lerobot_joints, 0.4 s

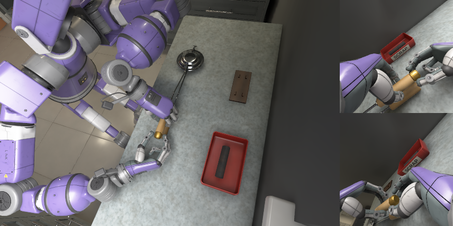R joints 69 60 -46 112 138 -27 23, 498 -72 65, -23 97 0, 96 22 -16, 29, tips 14 25 124, 24 69 126, 6 69 125, -10 41 66. L joints 141 20 -93 117 69 -94 104, 487 -17 71, 0 -1 -100, -99 -14 0, 18, tips 15 -28 124, 21 -62 125, 4 -61 125, -13 -60 121. Torso joints 292. Base. Camera 714 -173 633, -35 30 -89, 84 52 -16
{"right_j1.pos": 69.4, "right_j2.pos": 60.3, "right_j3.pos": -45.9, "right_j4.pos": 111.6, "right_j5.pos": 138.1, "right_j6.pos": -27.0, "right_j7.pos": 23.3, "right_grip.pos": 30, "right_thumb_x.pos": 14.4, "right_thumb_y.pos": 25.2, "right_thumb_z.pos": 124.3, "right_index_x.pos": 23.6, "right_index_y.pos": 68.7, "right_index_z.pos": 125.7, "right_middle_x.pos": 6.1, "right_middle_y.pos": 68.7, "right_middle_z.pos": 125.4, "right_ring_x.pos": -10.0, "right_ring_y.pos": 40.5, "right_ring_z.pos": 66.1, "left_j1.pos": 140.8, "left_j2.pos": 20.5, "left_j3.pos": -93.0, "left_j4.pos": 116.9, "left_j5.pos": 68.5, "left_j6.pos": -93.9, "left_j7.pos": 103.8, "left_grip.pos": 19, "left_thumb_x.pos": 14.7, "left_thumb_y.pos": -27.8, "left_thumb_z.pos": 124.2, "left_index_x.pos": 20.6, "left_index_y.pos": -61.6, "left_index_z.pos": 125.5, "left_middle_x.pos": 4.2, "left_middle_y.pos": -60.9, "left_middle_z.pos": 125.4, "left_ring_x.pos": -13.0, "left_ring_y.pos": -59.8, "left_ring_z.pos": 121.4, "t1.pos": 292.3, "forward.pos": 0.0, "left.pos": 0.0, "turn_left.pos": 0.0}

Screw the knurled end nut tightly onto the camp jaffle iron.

{"right_j1.pos": 69.4, "right_j2.pos": 60.2, "right_j3.pos": -46.0, "right_j4.pos": 111.7, "right_j5.pos": 138.2, "right_j6.pos": -26.9, "right_j7.pos": 23.6, "right_grip.pos": 19, "right_thumb_x.pos": 15.4, "right_thumb_y.pos": 30.2, "right_thumb_z.pos": 124.3, "right_index_x.pos": 23.6, "right_index_y.pos": 62.7, "right_index_z.pos": 125.7, "right_middle_x.pos": 6.1, "right_middle_y.pos": 63.7, "right_middle_z.pos": 125.4, "right_ring_x.pos": -10.1, "right_ring_y.pos": 40.5, "right_ring_z.pos": 66.2, "left_j1.pos": 140.8, "left_j2.pos": 20.5, "left_j3.pos": -93.0, "left_j4.pos": 116.9, "left_j5.pos": 68.5, "left_j6.pos": -93.9, "left_j7.pos": 103.8, "left_grip.pos": 4, "left_thumb_x.pos": 15.3, "left_thumb_y.pos": -42.1, "left_thumb_z.pos": 120.1, "left_index_x.pos": 20.6, "left_index_y.pos": -53.7, "left_index_z.pos": 122.8, "left_middle_x.pos": 4.6, "left_middle_y.pos": -57.1, "left_middle_z.pos": 124.0, "left_ring_x.pos": -12.8, "left_ring_y.pos": -57.5, "left_ring_z.pos": 120.6, "t1.pos": 292.3, "forward.pos": 0.1, "left.pos": 0.1, "turn_left.pos": 0.0}
